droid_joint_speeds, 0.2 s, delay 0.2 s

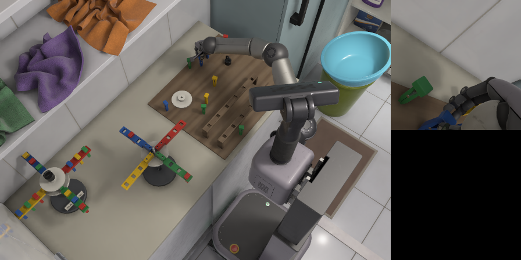R joints 112 41 40 68 84 43 -115, 649 -331 857, 0 0 -100, 87 -50 0, 11, tips 13 26 104, 20 51 105, 5 50 105, -8 34 53. Torso joints 701. Base. Camera -99 539 2282, 32 -35 -88, -78 -63 -4

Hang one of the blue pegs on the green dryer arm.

[0.47, -0.05, -0.01, 0.73, -0.17, 0.31, 0.42, 1.00, 0.000, 0.000, 0.000, 0.000, 0.000, 0.000, 0.000, 0.000, 0.000, 0.000, 0.000, -0.008, 0.000, 0.000, 0.000, 0.00]
